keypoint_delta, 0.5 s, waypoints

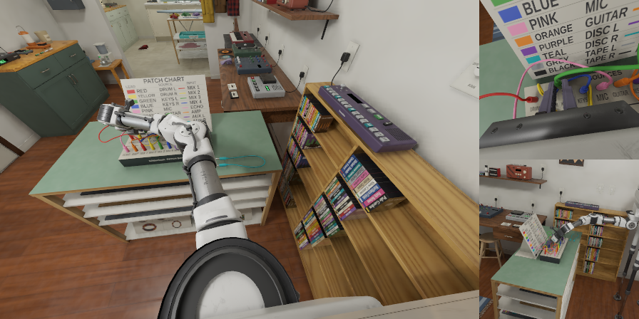R -472 486 632, -9 76 65, 99 0 13, 13. Base. Camera 1357, 0 75 66, 100 0 0

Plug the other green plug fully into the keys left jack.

R510496484513501500488501497 B500500500
